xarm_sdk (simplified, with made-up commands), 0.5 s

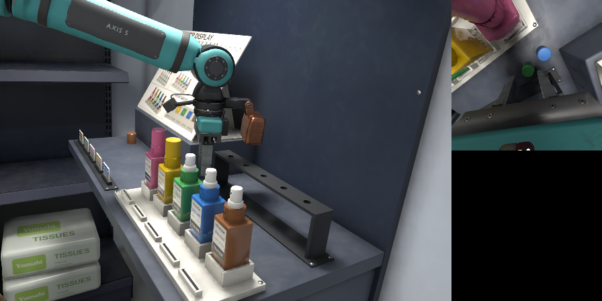R 741 55 876, -1 0 -100, -3 100 0, 43. Camera 650 -708 1165, 17 94 -31, 99 -15 9
arm.set_servo_cartesian([741.0, 55.4, 876.4, 180.0, -0.3, -178.5])
arm.set_gripper_position(335)

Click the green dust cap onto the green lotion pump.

arm.set_servo_cartesian([742.9, 59.2, 858.4, 180.1, 0.1, -179.9])
